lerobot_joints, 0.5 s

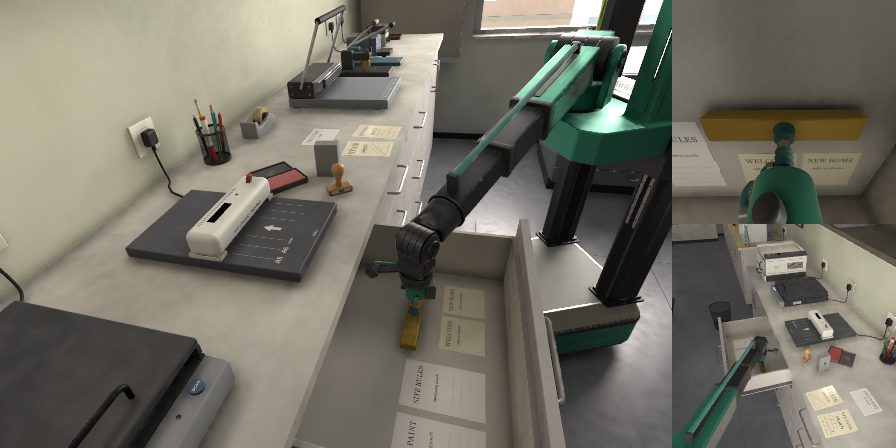R joints -37 77 153 169 0 -77 49, 672 474 20, 0 0 -100, -21 -98 0, 40. Torso joints 551. Camera 881 1060 692, -8 -82 -57, -99 15 -8
{"j1.pos": -37.4, "j2.pos": 77.3, "j3.pos": 153.2, "j4.pos": 169.3, "j5.pos": -0.2, "j6.pos": -77.5, "j7.pos": 49.2, "grip.pos": 100, "t1.pos": 551.2}

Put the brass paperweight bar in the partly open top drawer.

{"j1.pos": -37.4, "j2.pos": 77.6, "j3.pos": 152.8, "j4.pos": 168.8, "j5.pos": -0.2, "j6.pos": -77.9, "j7.pos": 49.3, "grip.pos": 100, "t1.pos": 551.0}
